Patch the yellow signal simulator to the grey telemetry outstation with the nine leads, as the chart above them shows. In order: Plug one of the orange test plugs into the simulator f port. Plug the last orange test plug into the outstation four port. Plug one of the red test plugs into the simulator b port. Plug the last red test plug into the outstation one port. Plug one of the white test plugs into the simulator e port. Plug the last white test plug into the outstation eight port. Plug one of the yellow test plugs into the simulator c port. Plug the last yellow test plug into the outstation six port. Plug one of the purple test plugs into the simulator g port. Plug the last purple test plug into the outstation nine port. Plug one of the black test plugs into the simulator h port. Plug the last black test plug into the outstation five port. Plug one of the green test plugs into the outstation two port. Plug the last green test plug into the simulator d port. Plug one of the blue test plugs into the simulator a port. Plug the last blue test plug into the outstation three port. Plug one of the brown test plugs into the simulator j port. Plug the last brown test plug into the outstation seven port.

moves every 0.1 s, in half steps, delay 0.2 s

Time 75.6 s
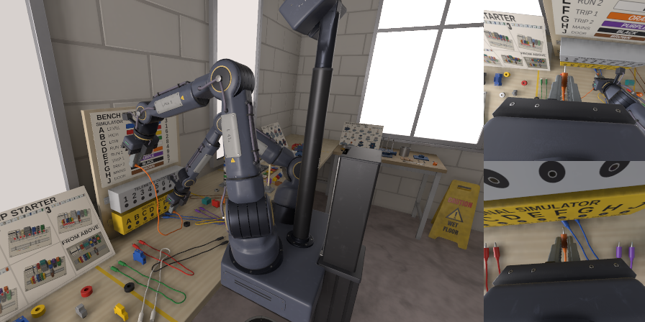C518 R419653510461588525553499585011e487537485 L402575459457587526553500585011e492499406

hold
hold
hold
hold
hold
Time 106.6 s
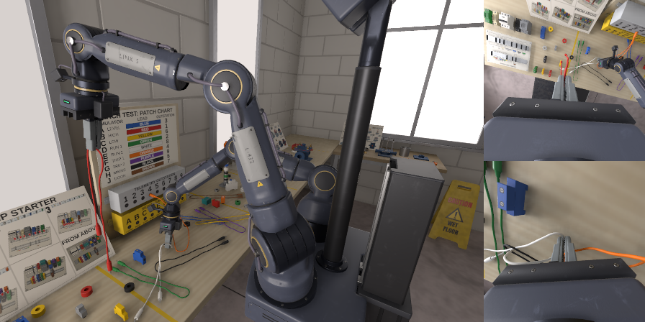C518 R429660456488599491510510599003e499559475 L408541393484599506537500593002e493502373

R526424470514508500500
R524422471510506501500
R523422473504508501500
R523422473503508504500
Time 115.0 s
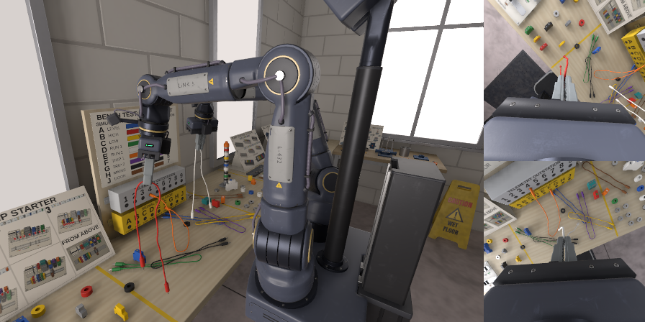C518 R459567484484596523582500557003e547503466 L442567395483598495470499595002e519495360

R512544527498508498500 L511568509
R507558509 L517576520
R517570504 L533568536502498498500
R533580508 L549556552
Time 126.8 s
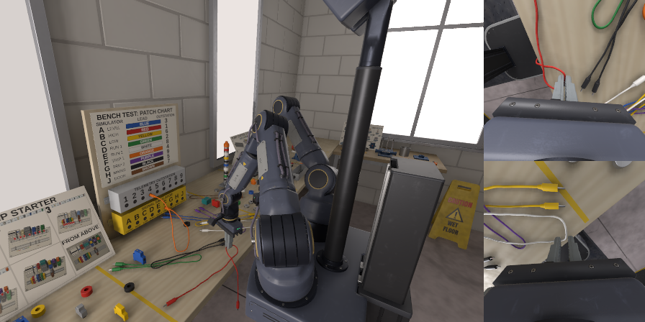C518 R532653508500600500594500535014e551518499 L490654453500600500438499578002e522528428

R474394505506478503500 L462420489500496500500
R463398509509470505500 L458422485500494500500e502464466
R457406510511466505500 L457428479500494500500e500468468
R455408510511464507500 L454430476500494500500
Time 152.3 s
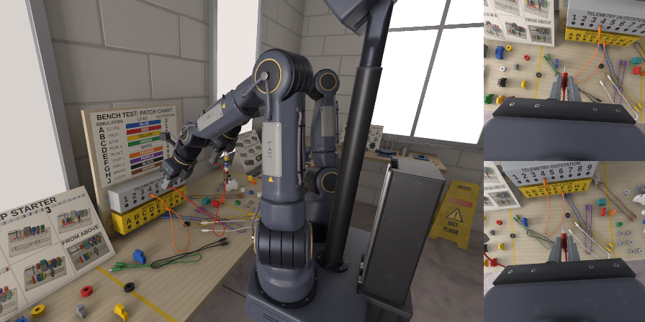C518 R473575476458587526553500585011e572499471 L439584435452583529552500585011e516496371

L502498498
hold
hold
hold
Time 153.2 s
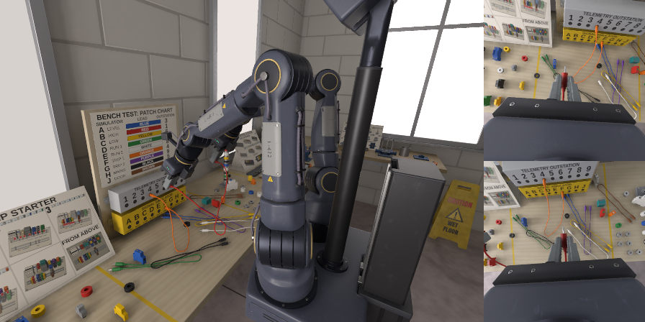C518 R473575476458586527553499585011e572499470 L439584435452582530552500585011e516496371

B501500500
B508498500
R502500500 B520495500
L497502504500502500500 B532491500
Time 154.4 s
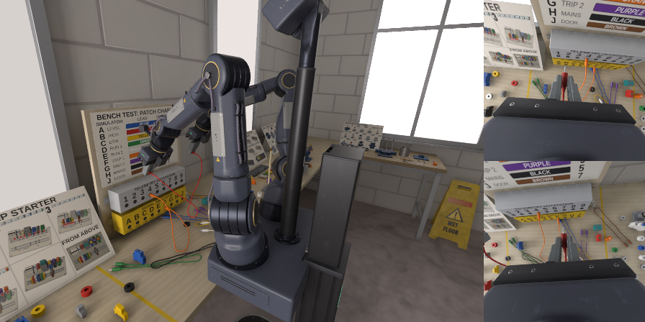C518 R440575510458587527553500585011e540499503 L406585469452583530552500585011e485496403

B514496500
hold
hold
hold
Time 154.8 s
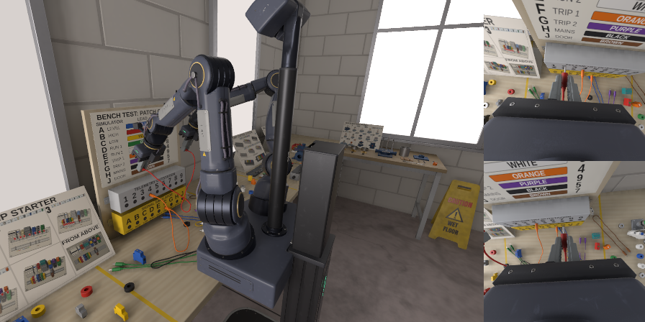C518 R437574513458586527553500585011e536499509 L403584473452582530553500585011e480496408

hold
hold
hold
hold
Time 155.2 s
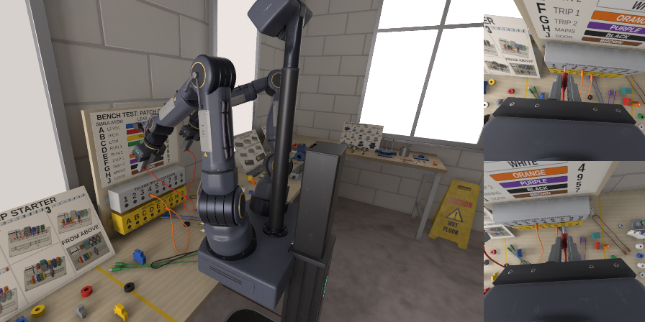C518 R437575514458586527553499585011e535499508 L402584473452582530552500585011e479496408

hold
hold
L502522500
R500498500 L502546500
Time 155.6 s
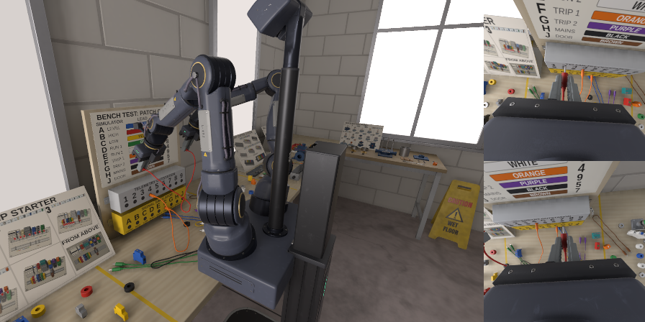C518 R437575513458586527553499585011e535499508 L402584473452582530553500585011e480496408

L500570500
L500588500
R502498500 L500594502
L498594502
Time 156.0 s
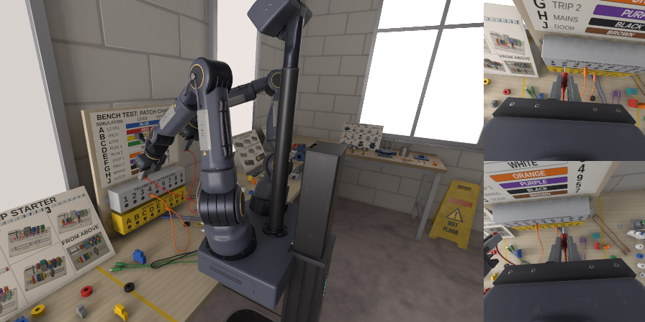C518 R437575514458586527553499585011e535499509 L402602473452582530552500585011e476498419

L496594503
L494596503
L494594503
L492596503
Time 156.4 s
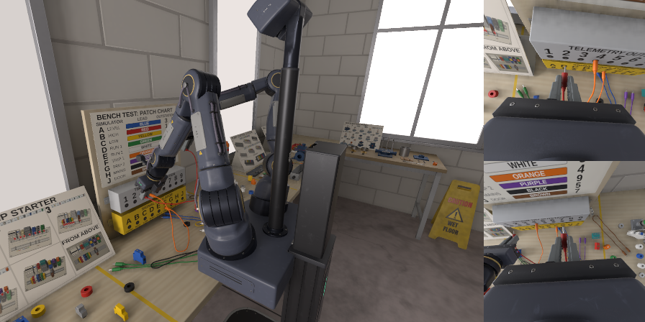C518 R437575514458586527553499585011e535499509 L401620474452582530552500585011e466506435

L491594505
L491588505
L493574505
L494562503
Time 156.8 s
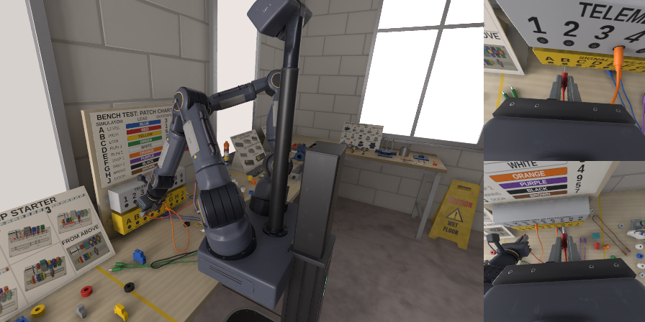C518 R437575514458586527553499585011e535499509 L399644476452582530552500585011e456520450

L496542501
L500530500
L500514500
hold
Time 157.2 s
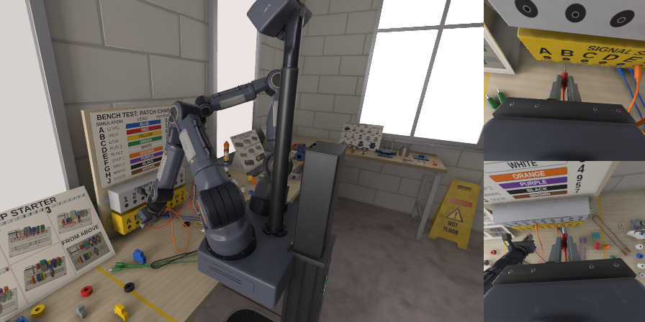C518 R437575514458586527553499585011e535499508 L398653476452582530552500585011e451530456

hold
hold
hold
hold
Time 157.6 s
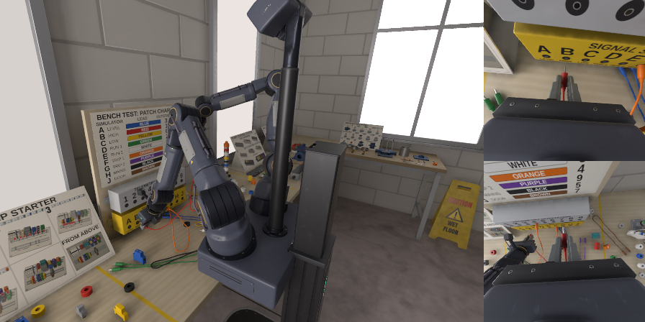C518 R437574514458586527553500585011e535499508 L398653476452582530553500585011e451530457

hold
L494498503500500502500
L489498506503500504500
L487498508
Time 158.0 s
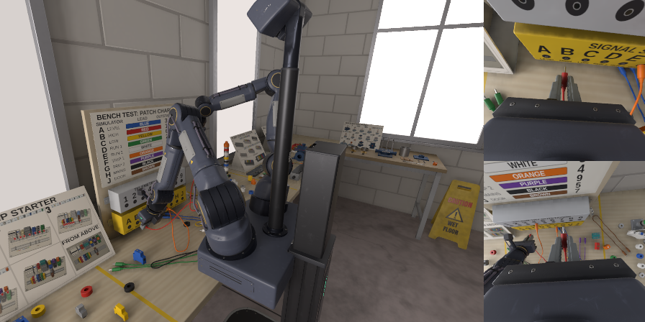C518 R437574514458586527553499585011e535499509 L397653477451582530553500585011e451530457

L489498506
L491498505
L492498503
L492498503
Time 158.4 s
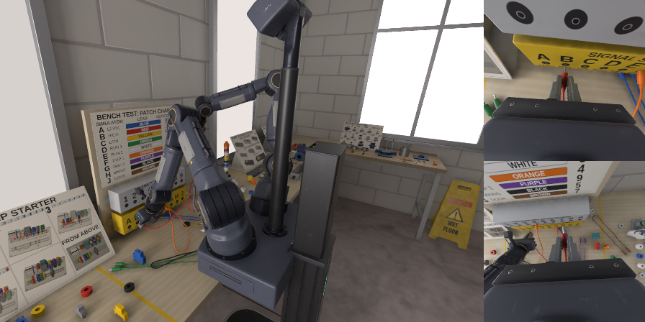C518 R437575514458586527553499585011e535499509 L394653478451581531553500585011e450531457

L492498503
L494498503500500502500
hold
hold
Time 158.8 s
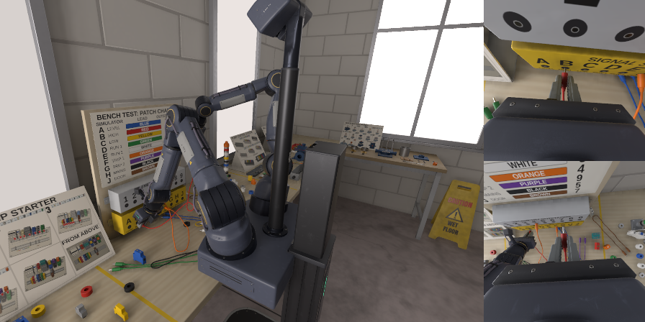C518 R437574514458586527553500585011e535499508 L393653479451582530553500585011e449531457

L492496503
L487496508
L481496511
L481496511
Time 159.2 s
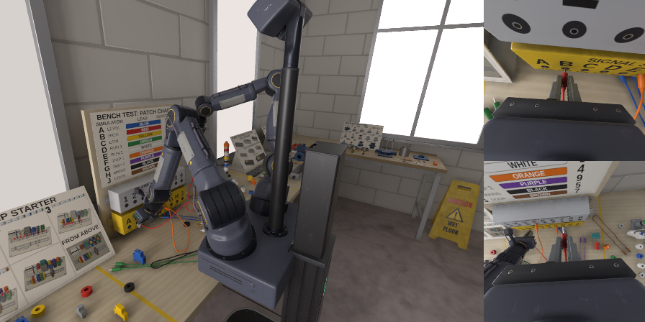C518 R437574514458586527553500585011e535499509 L392653480451582530553500585011e448532456

L477496513
L474498516
L477498513
L481498511
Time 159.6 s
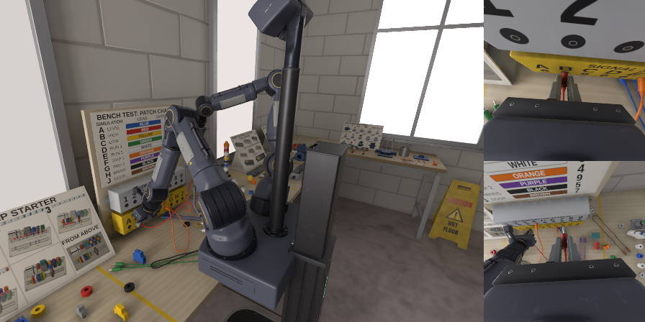C518 R437574514457586527553500585011e535499508 L391653480452583529553501585011e447532456

L490498503
L500498498
L502498498
hold
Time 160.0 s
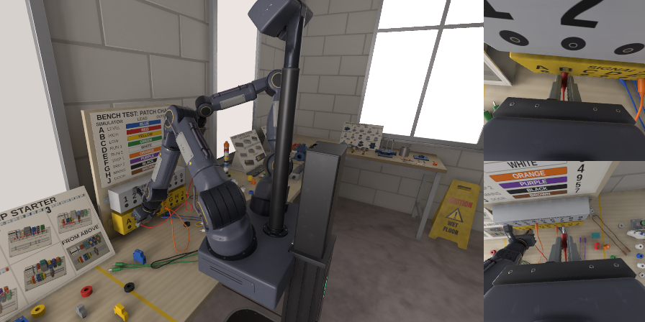C518 R437575514458586527553499585011e535499509 L391653480451582530553500585011e448532456

hold
hold
L502496498502500502510
L502496498502500502509
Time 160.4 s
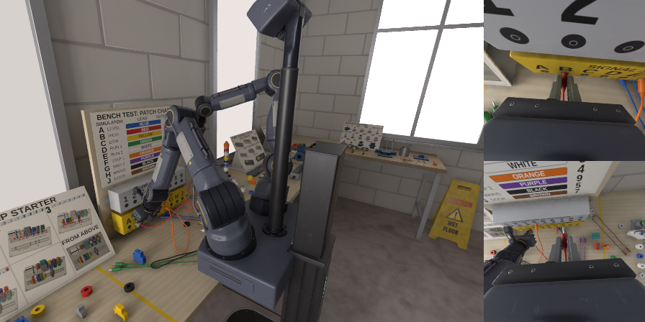C518 R437575514458586527553499585011e535499509 L391653480451582530553500585011e448532456

hold
R502498498 L502498498500500500500
L504496497
L513478492
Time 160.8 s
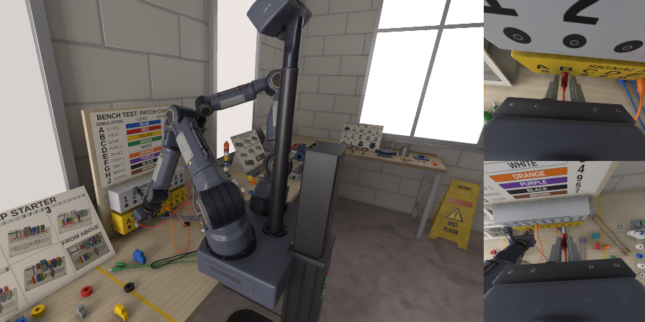C518 R437574514458586527553500585011e535499508 L391653480451581531553500585020e448532456

L522452485
L528422482
L528404482
L522398485
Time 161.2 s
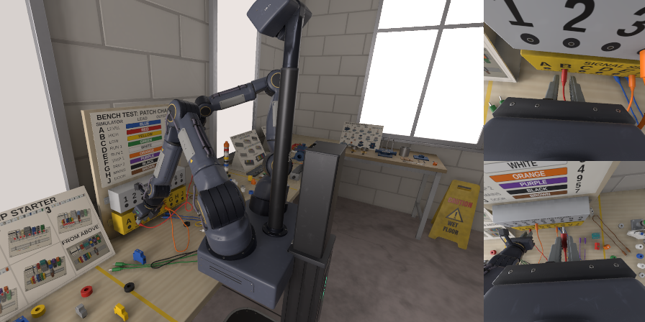C518 R437574514458586527553500585011e535499508 L396640477451581531553500585020e453522451

R499500496 L516392486
R487506479498500498500 L511394476498500498500
R474514459 L505404461497500496500
R462522438497500496500 L495428434495500495500
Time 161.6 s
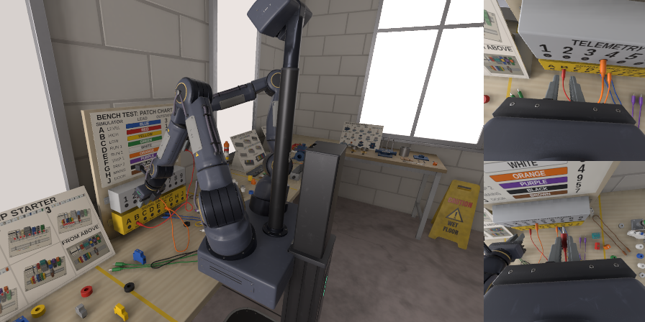C518 R435576511458587526553500585011e533499508 L399617473451582530553500585020e465506434

R452528424497500496500 L486452411493500491500
R447532418497500496500 L481474398492500489500
R447532420495498495500 L478490394492500487500
R447532420495498495500 L478494390492498487500
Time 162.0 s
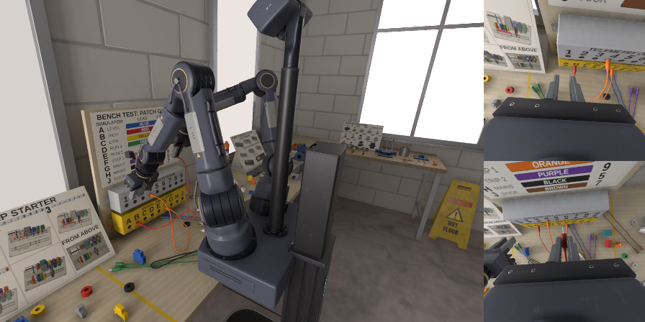C518 R425581497461589525553500585011e518500504 L396608456457586527553500585020e464499410

R449532420496500497500 L478494392492498487500
R449530420497500496500 L480494396492500487500
R447532420497498496500 L478492394492500487500
R448536426496500497500 L478492396492500489500
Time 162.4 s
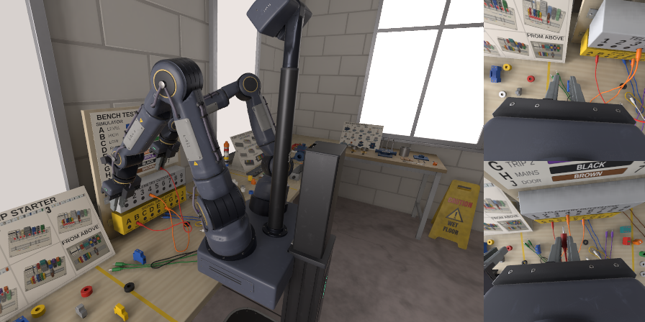C518 R411590477465591522553500585011e500505495 L391607429467592521553499585020e461499391

R449546434496500497500 L481494398491500489500
R449562452497498496500 L482494410491500489500
R454578476498500498500 L486494427493500491500
R462586499498500500500 L491496447495500495500
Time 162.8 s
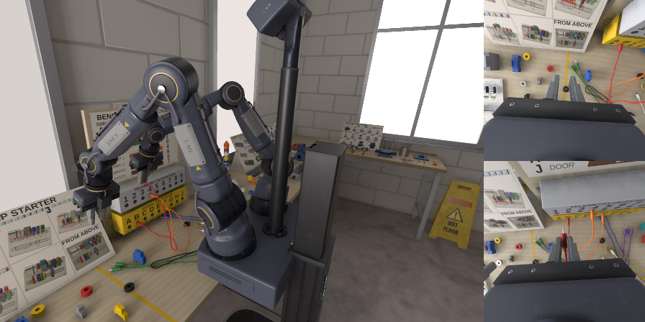C518 R401599465468593520552500585011e485515485 L386606410474595517553500585020e460500384

R472584514 L495496464497500496500
R482572516 L498496482
R489564511
R493548507
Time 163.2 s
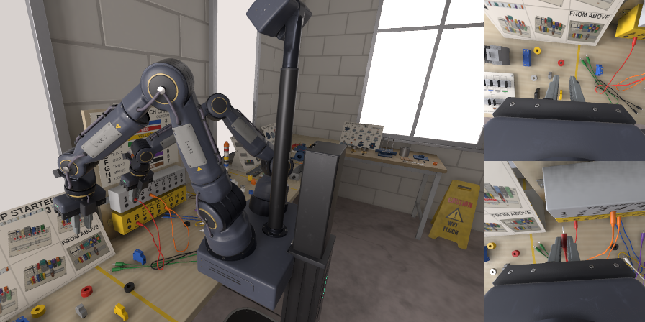C518 R394618466468593519552500585011e475525483 L384605402478596515553499585020e459501384

R497532504
R502514502
hold
hold
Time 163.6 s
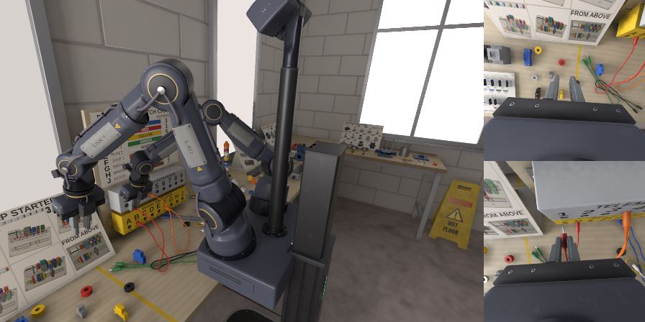C518 R393626467468593519552500585011e472529482 L384605402477596515553500585020e459501384

R502498500
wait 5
R504498501 L504498501
hold
hold
hold
R497498506
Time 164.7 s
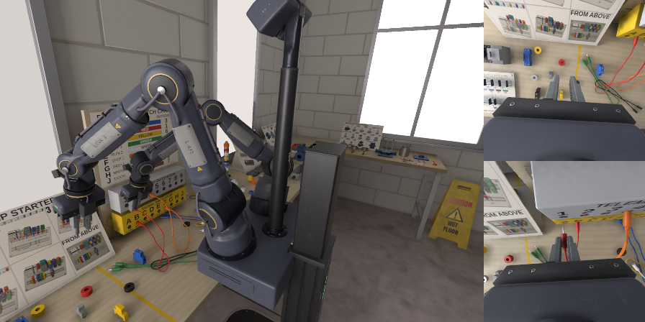C518 R393626467468593519552500585011e472528482 L384605402477596515553500585020e459501384

R492498513502502502500
R492500513
R493500509
R493498507
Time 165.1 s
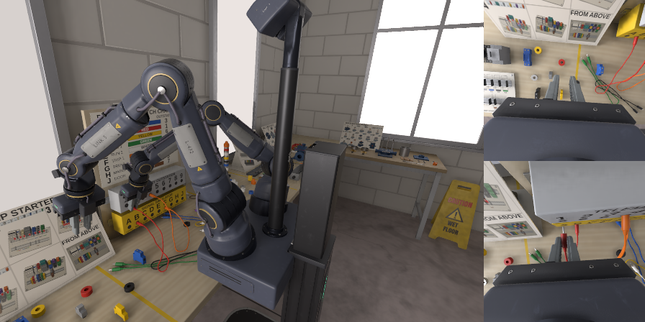C518 R391626469468592520553500585011e471529482 L384605402477596515553500585020e459501384

R493498507
R493498507
R495498507
R497498504500500502500
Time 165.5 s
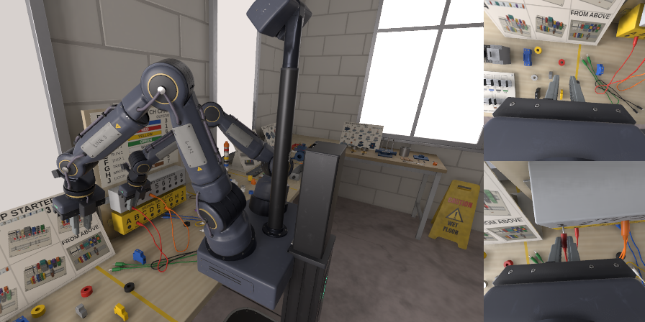C518 R389626470468593520553500585011e470531483 L384605402477596515553500585020e459501384

R501496504e497504506
hold
hold
R497496506 L504496501
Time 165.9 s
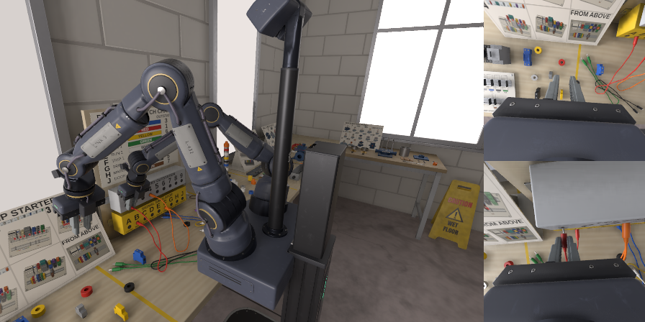C518 R388626470467592520553500585011e470531484 L384605402477596515553500585020e460501384

R491496509
R487496512
R486498514
R482498516
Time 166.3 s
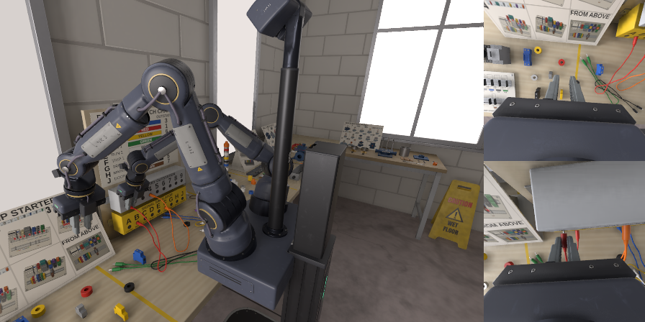C518 R387626471468593520553500585011e469532485 L385605402477596515553500585020e460501383

R482498516
R484498514
R486498514
R495498507
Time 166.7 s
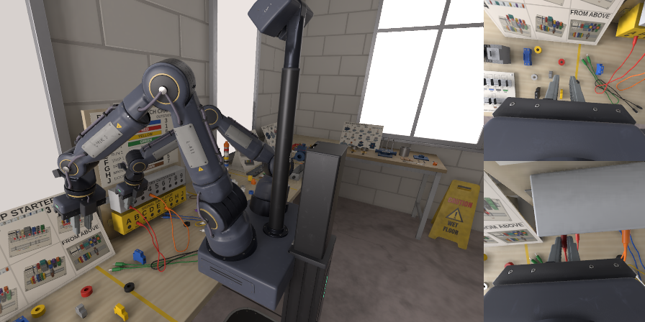C518 R386626472469593519553500585011e468534485 L385605402477596515553500585020e460501384

R504498501
R506498501
hold
hold
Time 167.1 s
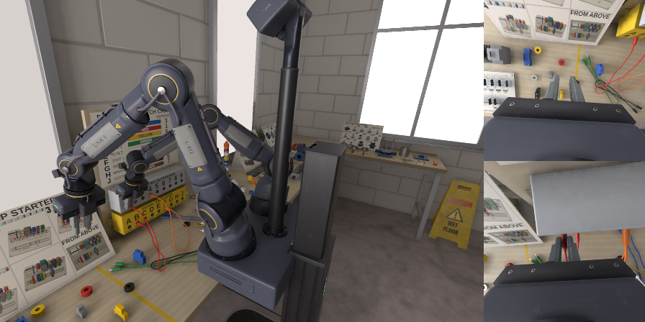C518 R386626472467592520553500585011e469533484 L384605402478596515553500585020e459501384

R506496501500500500510
hold
hold
hold
hold
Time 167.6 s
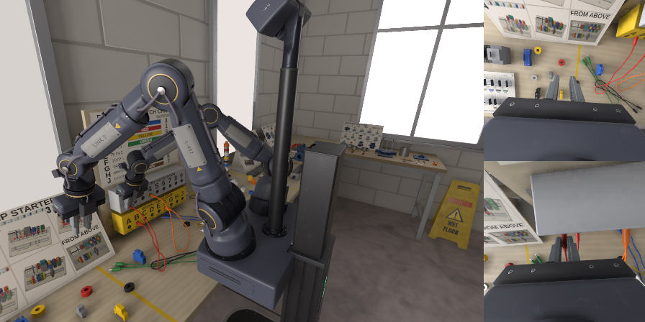C518 R386626472467592520552501585011e469532485 L384605402477596515553500585020e460501383

hold
R504496499
R511476494
R521450489 L505498505500498500500
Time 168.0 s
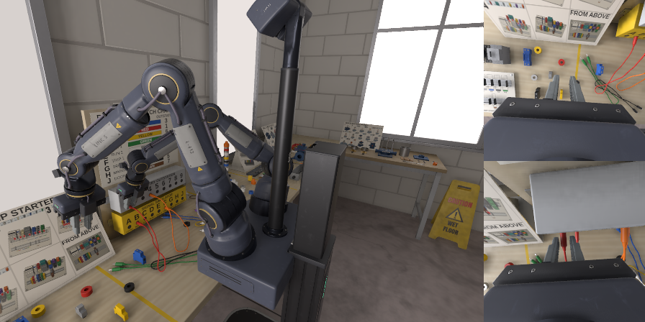C518 R387626472467592520553500585021e470532485 L385605402477596515553500585020e460501383

R537428489 L515500522500496500500
R552422495 L528502545500492500500
R566434526500500498500 L541502567500488502500
R574450557 L549502584500486502500
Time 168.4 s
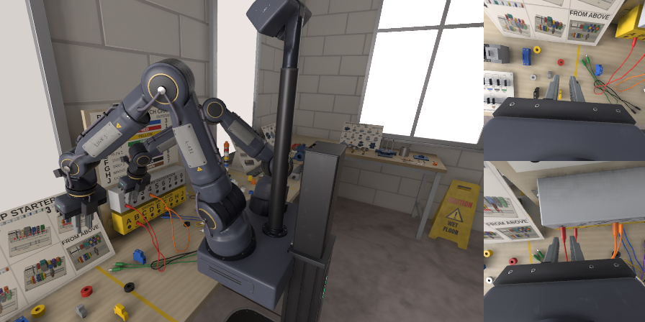C518 R392614470467592520553500585021e478522485 L386606405477596514551499586020e461501384

R574466573497500496500 L552504590500486502500
R573472579 L552504592500484502500
R575474581499500496500 L554504592502484502500
R575474577499500496500 L554504590502484502500
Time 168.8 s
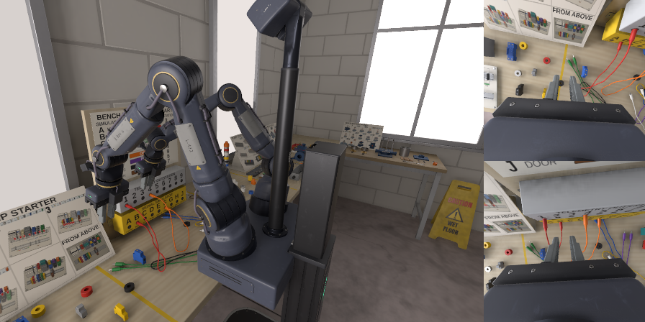C518 R410603484468593519552501585021e493510497 L398607426474596511540501591020e463499388

R575472579497502496500 L556506591502484502500
R573472579497502496500 L554504592502484502500
R573472579499500496500 L552504590500484502500
R573472579499500496500 L552506590500484502500
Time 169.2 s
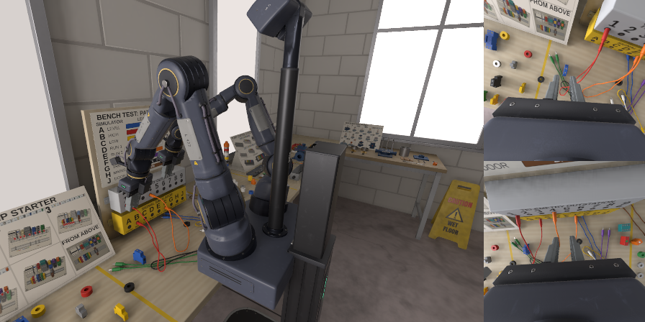C518 R423598499470594518553501585021e509504507 L408608443472595509531500595020e465498400

R573472579499500496500 L554506592502484502500e533504586
R573474577497500496500 L554504590502484502500
R575472579497500496500 L554504590502486502500
R573472577499500496500 L552506588500486502500
